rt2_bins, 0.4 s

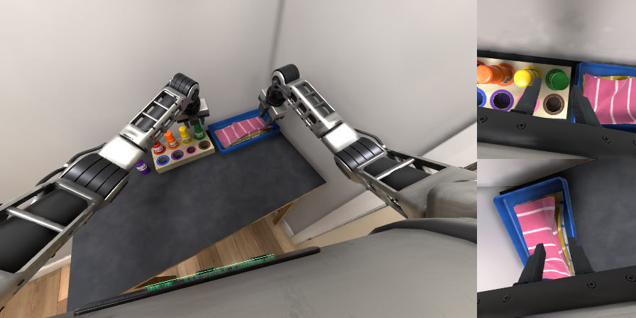R 580 -223 875, 28 7 -96, -93 -24 -29, 36. L 610 55 881, 39 5 -92, 14 -99 0, 46. Base. Head -12 55. Camera 111 -15 1314, 56 -12 -82, -21 -98 0

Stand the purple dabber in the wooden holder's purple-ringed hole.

0 128 128 128 128 128 128 171 98 175 142 128 128 128 147 128 128 128 128 128
